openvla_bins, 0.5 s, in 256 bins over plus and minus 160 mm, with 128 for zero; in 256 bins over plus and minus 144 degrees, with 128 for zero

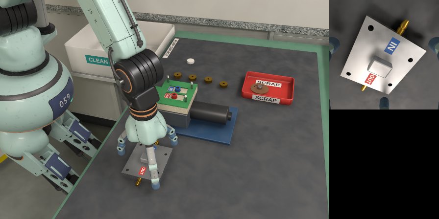R -36 119 727, 6 76 65, 94 17 -29, 141, tips 0 -78 147, 68 39 147, -68 40 147. Base. Camera 603, -6 -75 -66

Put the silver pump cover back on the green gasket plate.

129 134 133 128 128 128 233 128 133 128 123 126 128 133 126 128 128 128 128
